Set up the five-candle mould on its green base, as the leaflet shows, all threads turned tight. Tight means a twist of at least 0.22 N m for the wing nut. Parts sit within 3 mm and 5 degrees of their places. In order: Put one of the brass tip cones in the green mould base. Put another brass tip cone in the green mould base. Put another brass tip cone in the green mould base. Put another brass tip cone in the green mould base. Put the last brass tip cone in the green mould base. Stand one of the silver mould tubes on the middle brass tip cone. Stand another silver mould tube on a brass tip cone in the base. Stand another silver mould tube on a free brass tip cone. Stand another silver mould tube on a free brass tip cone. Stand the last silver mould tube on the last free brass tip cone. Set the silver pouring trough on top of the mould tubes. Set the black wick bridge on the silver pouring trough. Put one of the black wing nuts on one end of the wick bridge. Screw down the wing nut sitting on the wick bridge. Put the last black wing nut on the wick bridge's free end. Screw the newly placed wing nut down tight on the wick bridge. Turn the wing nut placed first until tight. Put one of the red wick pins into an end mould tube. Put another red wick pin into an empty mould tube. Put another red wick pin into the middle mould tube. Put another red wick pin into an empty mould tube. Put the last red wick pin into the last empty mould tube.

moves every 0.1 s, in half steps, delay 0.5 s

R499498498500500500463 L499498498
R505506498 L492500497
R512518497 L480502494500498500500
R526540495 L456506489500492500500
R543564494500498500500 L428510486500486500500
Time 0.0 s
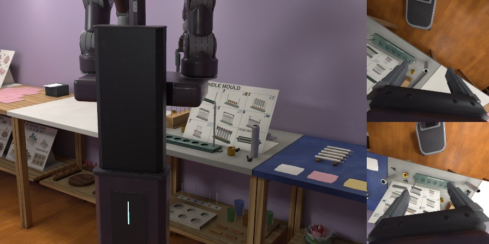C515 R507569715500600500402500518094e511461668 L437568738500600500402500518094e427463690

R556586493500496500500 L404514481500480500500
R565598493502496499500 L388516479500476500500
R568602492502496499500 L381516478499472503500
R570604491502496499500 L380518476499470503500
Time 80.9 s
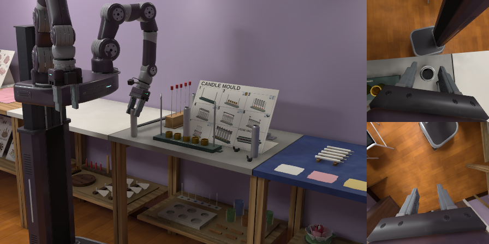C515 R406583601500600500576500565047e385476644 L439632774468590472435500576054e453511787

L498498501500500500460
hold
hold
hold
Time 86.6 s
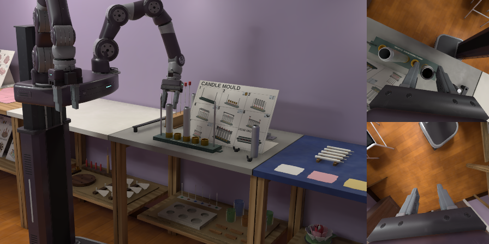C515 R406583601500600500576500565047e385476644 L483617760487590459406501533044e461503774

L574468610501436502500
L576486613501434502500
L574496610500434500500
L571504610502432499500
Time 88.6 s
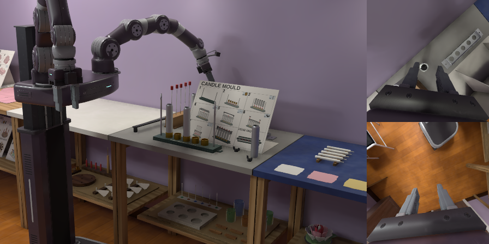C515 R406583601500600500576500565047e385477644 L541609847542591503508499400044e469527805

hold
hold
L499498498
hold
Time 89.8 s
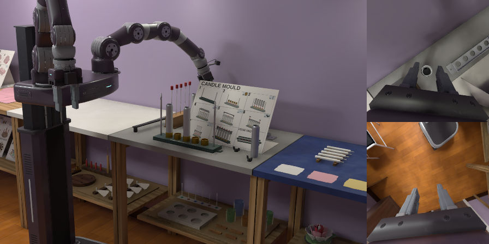C515 R406583601500600500576500565047e385476644 L542619848541591508518500402044e471534806

hold
hold
hold
hold
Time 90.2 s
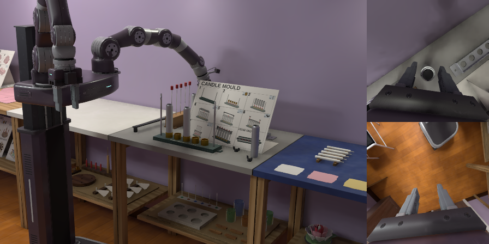C515 R406583601500600500576500565047e385476644 L542631848541591507518500402054e472543807

hold
hold
hold
L498496497
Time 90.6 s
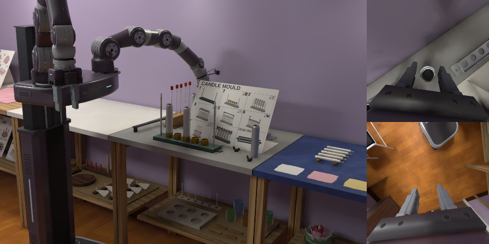C515 R406583601500600500576500565047e385476644 L542631848541591508518500402054e472543807

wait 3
L497496500500500500460
L497496500500500500460
L497498500500500500460
L499498498500500500490
L499498498500500500490
L499498498500500500490
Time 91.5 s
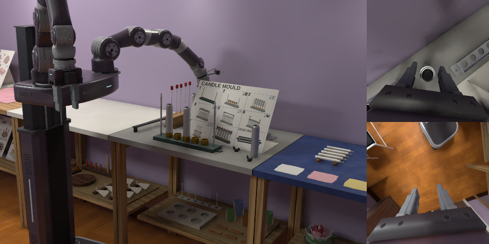C515 R406583601500600500576500565047e385476644 L542631848541591508518500402054e472543807

hold
hold
hold
hold
L497490500
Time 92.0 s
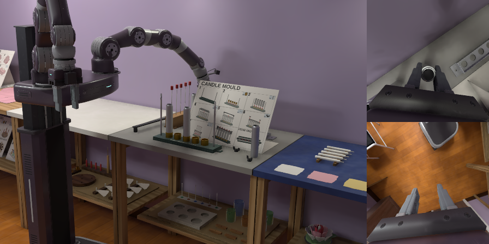C515 R406583601500600500576500565047e385476644 L542631848541591508518500402031e472543807

L496482498
L493474491500504500500
L484472480500510500500
L468462456501520502500
L451454434501530504500
L436452415499538506500
L429456406498542507500
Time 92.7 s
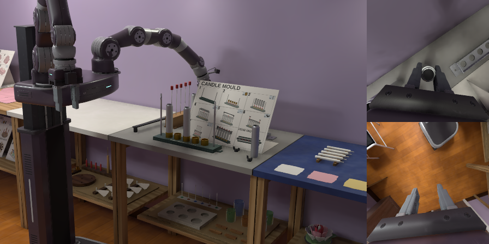C515 R406583601500600500576500565047e385477644 L542629848541591507518500402031e472541807

L425464401498542507500
L422474398499542508500
L423482395499538508500
L426486393496536508500
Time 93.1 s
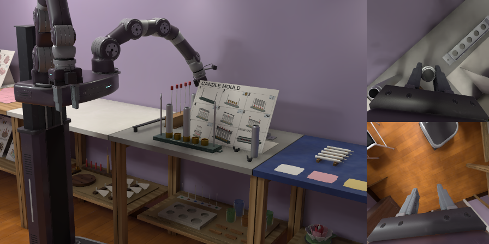C515 R406583601500600500576500565047e385476644 L535622838541591502502501400031e469529804

L432486391495534507500
L438482389497534505500
L447478384497536502500
Re498500501 L456474382496538498500e470470442
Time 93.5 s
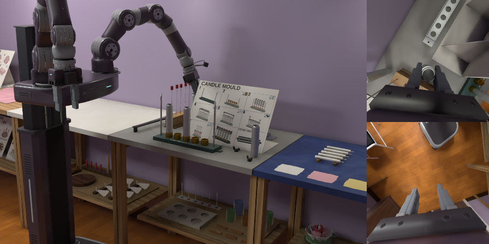C515 R406583601500600500576500565047e385476644 L519616818535593491473501404031e462513796

L466482379495542497500e475480446
Re498500501 L472492377495546497500e484494447
L477510381493550495500e498506456
Re500500500 L480522391494548492500e506520462
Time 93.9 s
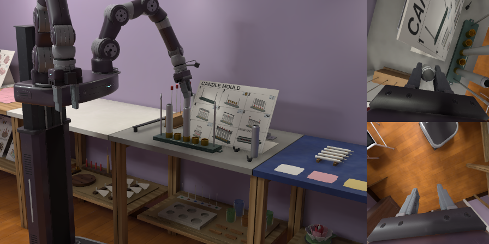C515 R406583601500600500576500565047e385476644 L505613793528594482448499414031e455501784

Re500498500 L481530411492542493500e508528471
L484526434493534495500
L486522460495522497500
L492514481498512497500
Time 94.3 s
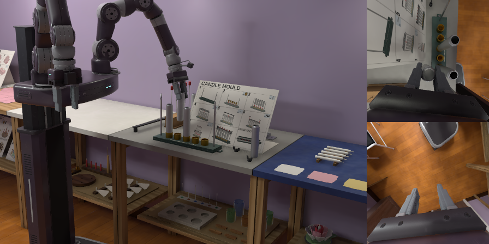C515 R405583601500600500576500565047e385477645 L499611771524593473427499431031e451499775

L497508492
hold
hold
hold
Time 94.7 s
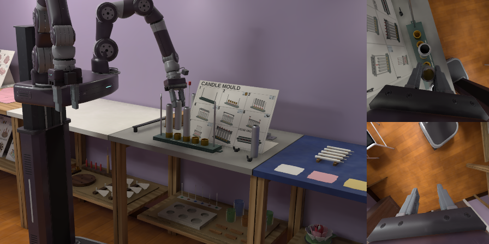C515 R406583601500600500576500565047e385477645 L495618754518591463411500455031e453504768

hold
hold
L498500501
L498500501500502500500
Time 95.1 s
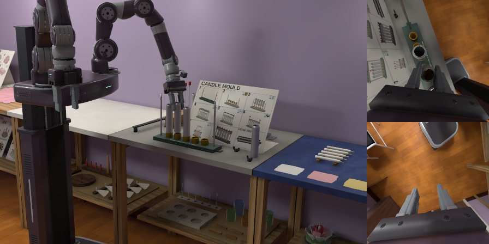C515 R406583601500600500576500565047e385477645 L495619753518591462410500457031e453506768

hold
hold
L498498501
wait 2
L500500503
L500504503
L500506503
L500506500
L498508501
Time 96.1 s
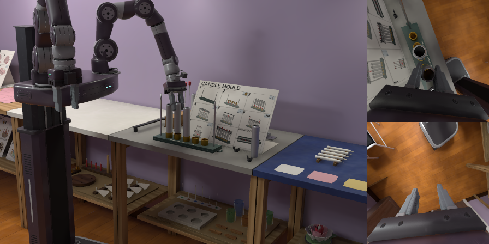C515 R406583601500600500576500565047e385477645 L495619753518591462410500457031e453506768

L497510500
L498510501
L498506501
hold
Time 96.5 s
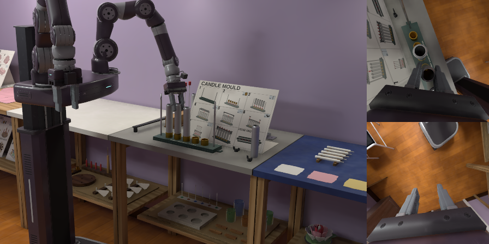C515 R406583601500600500576500565047e385477645 L495621753518591462410500457031e454507768

hold
hold
L498504501500500500513
hold
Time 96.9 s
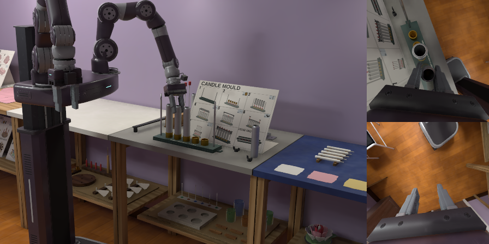C515 R406583601500600500576500565047e385477645 L495623753518591462409500457031e455508768

hold
hold
hold
hold
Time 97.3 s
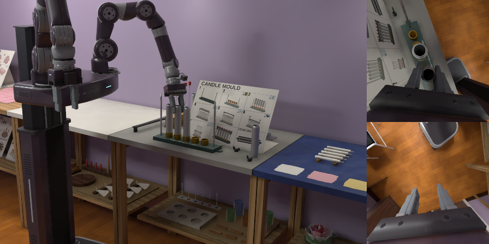C515 R405583601500600500576500565047e385477645 L495623753518591462410500457031e455509768

hold
L498484501500500500510
L498468501
L500450500
L498440501
L501440514500498500500
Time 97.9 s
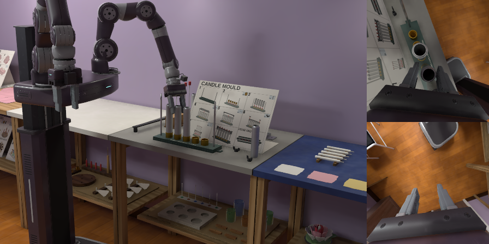C515 R406583601500600500576500565047e385477645 L495623753518591462410500457044e455509768

L503446533500494500500
L511450563498488501500
L518454590498484501500
L520458609500480500500
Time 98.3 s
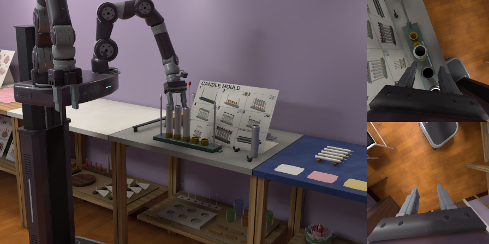C515 R406583601500600500576500565047e385477645 L495616753518591462410500457054e451502767

L522460618500476500500
L520464619500474500500
L521464621501472502500
L523466622503470500500
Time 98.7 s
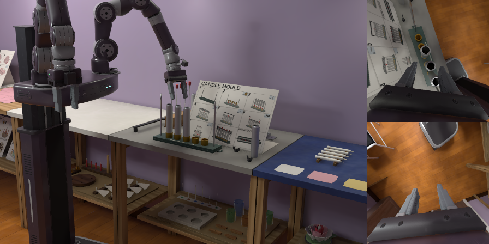C515 R405583601500600500576500565047e385477645 L497605762520591463412500452054e448496772

L524466624502468499500
L523468622502468499500
L521468624500468500500
L521470624501468502500
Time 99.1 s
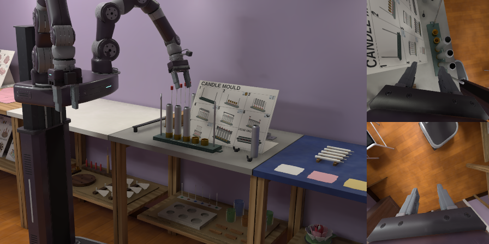C515 R406583601500600500576500565047e385477645 L502597786526590466422500438054e447494781

L521474624503466500500
L522480625502466499500
L523486622502468499500
Re500500500 L519500605502474499500e518532555
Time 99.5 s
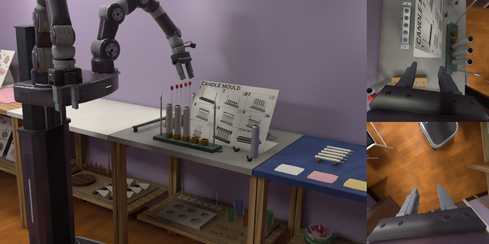C515 R406583601500600500576500565047e385477644 L506590808532590472435500424054e447496789

Re500500500 L514510586502480499500e517524550
Re500500500 L511518573502482499500e515526544
L514536573502480499500
L512564577502476499500
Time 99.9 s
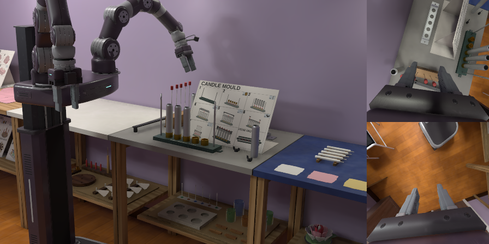C515 R406583601500600500576500565047e385477644 L511585836538591481457499410054e449503802

L510588568502476499500
L508602549502478499500
L505598529502482499500
L503584513503486498500
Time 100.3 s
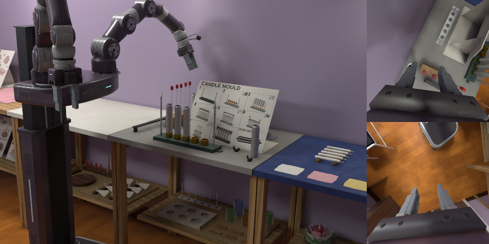C515 R406583601500600500576500565047e385477645 L515587854540591487470499405054e453510813

L501560504503490498500
L500540500502494499500
L499520498
hold
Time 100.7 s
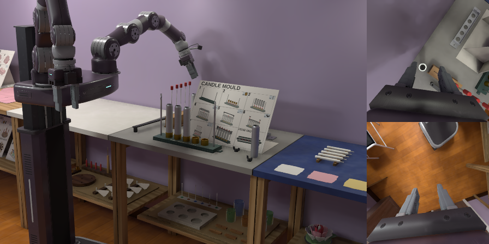C515 R406583601500600500576500565047e385477644 L517602866541591492484499401054e455524819

hold
hold
hold
hold
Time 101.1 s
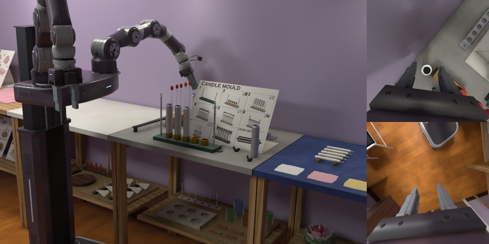C515 R406583601500600500576500565047e385477644 L518616868542591496491500400054e457532821

hold
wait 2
L498512497
L498530497
L499552496
